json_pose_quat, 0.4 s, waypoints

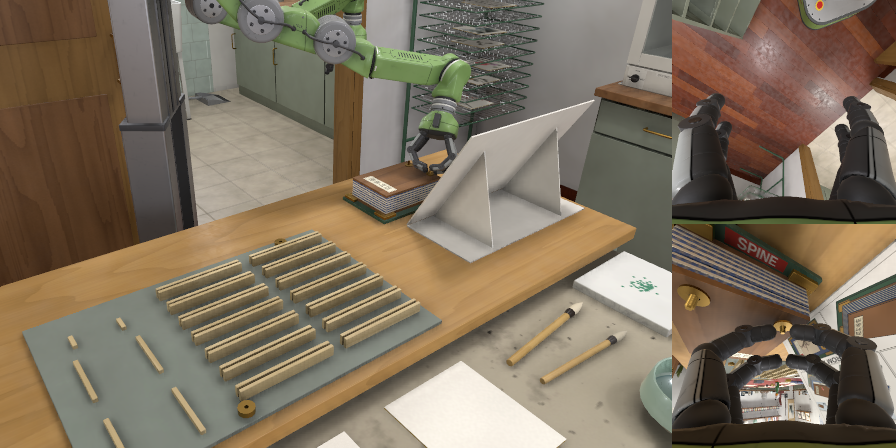R 591 -259 80, -23 -50 -83, 91 -42 0, 13, tips 19 -15 131, 18 14 131, -18 9 130, -18 -10 130. L 438 354 168, 0 -1 -100, -94 33 0, 126, tips 19 74 147, 18 -74 147, -18 -74 147, -18 74 147. Base. Camera 299 -1534 651, 5 87 -49, 100 -4 2
{"right": {"position": [0.591, -0.259, 0.080], "rotation": [0.155, 0.807, 0.515, -0.243], "gripper": 0.013, "thumb": [0.019, -0.015, 0.131], "index": [0.018, 0.014, 0.131], "middle": [-0.018, 0.009, 0.130], "ring": [-0.018, -0.010, 0.130]}, "left": {"position": [0.438, 0.354, 0.168], "rotation": [0.002, 0.577, -0.817, 0.002], "gripper": 0.126, "thumb": [0.019, 0.074, 0.147], "index": [0.018, -0.074, 0.147], "middle": [-0.018, -0.074, 0.147], "ring": [-0.018, 0.074, 0.147]}, "base": [0.000, 0.000, 0.000]}

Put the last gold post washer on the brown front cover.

{"right": {"position": [0.590, -0.259, 0.076], "rotation": [0.156, 0.807, 0.515, -0.243], "gripper": 0.010, "thumb": [0.019, -0.014, 0.131], "index": [0.019, 0.012, 0.130]}, "left": {"rotation": [0.002, 0.577, -0.817, 0.001], "middle": [-0.018, -0.073, 0.147], "ring": [-0.018, 0.074, 0.146]}}
